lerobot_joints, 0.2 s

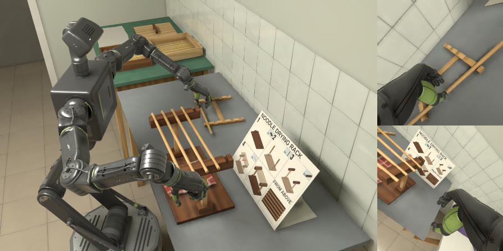R joints 82 70 -50 64 95 -90 -37, 500 -519 331, -1 -1 -100, 86 52 -1, 50, tips 15 14 124, 23 79 125, 6 79 125, -10 40 66, -21 39 59. L joints 80 78 -107 100 51 -35 53, 483 430 58, 1 0 -100, -99 -11 -1, 22, tips 15 -28 124, 21 -65 126, 4 -65 125, -13 -66 122, -28 -68 109. Torso joints 442. Base. Camera 598 -1285 1166, -9 81 -59, 100 9 -3
{"right_j1.pos": 82.5, "right_j2.pos": 69.7, "right_j3.pos": -49.6, "right_j4.pos": 63.7, "right_j5.pos": 94.8, "right_j6.pos": -89.5, "right_j7.pos": -37.0, "right_grip.pos": 53, "right_thumb_x.pos": 14.9, "right_thumb_y.pos": 13.8, "right_thumb_z.pos": 124.0, "right_index_x.pos": 23.4, "right_index_y.pos": 79.3, "right_index_z.pos": 125.1, "right_middle_x.pos": 6.3, "right_middle_y.pos": 79.1, "right_middle_z.pos": 125.0, "right_ring_x.pos": -9.8, "right_ring_y.pos": 40.4, "right_ring_z.pos": 65.6, "right_little_x.pos": -21.5, "right_little_y.pos": 38.7, "right_little_z.pos": 59.2, "left_j1.pos": 80.4, "left_j2.pos": 77.5, "left_j3.pos": -106.6, "left_j4.pos": 99.9, "left_j5.pos": 50.7, "left_j6.pos": -35.5, "left_j7.pos": 52.6, "left_grip.pos": 23, "left_thumb_x.pos": 14.8, "left_thumb_y.pos": -28.2, "left_thumb_z.pos": 124.3, "left_index_x.pos": 21.5, "left_index_y.pos": -65.3, "left_index_z.pos": 125.6, "left_middle_x.pos": 3.9, "left_middle_y.pos": -65.4, "left_middle_z.pos": 125.2, "left_ring_x.pos": -12.6, "left_ring_y.pos": -66.1, "left_ring_z.pos": 121.6, "left_little_x.pos": -27.8, "left_little_y.pos": -67.9, "left_little_z.pos": 109.3, "t1.pos": 441.5, "forward.pos": 0.0, "left.pos": 0.0, "turn_left.pos": 0.0}

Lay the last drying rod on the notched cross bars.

{"right_j1.pos": 82.3, "right_j2.pos": 69.8, "right_j3.pos": -49.6, "right_j4.pos": 63.7, "right_j5.pos": 94.9, "right_j6.pos": -89.4, "right_j7.pos": -37.0, "right_grip.pos": 53, "right_thumb_x.pos": 14.5, "right_thumb_y.pos": 14.0, "right_thumb_z.pos": 124.0, "right_index_x.pos": 23.4, "right_index_y.pos": 79.4, "right_index_z.pos": 125.1, "right_middle_x.pos": 6.4, "right_middle_y.pos": 79.2, "right_middle_z.pos": 125.0, "right_ring_x.pos": -9.9, "right_ring_y.pos": 40.5, "right_ring_z.pos": 64.9, "right_little_x.pos": -21.2, "right_little_y.pos": 38.6, "right_little_z.pos": 59.2, "left_j1.pos": 80.5, "left_j2.pos": 77.1, "left_j3.pos": -107.7, "left_j4.pos": 99.5, "left_j5.pos": 50.0, "left_j6.pos": -34.8, "left_j7.pos": 53.6, "left_grip.pos": 23, "left_thumb_x.pos": 14.6, "left_thumb_y.pos": -28.3, "left_thumb_z.pos": 124.3, "left_index_x.pos": 21.4, "left_index_y.pos": -65.9, "left_index_z.pos": 125.4, "left_middle_x.pos": 4.0, "left_middle_y.pos": -65.4, "left_middle_z.pos": 125.2, "left_ring_x.pos": -12.7, "left_ring_y.pos": -65.2, "left_ring_z.pos": 121.8, "left_little_x.pos": -28.2, "left_little_y.pos": -67.3, "left_little_z.pos": 109.2, "t1.pos": 442.6, "forward.pos": 0.0, "left.pos": 0.0, "turn_left.pos": 0.0}
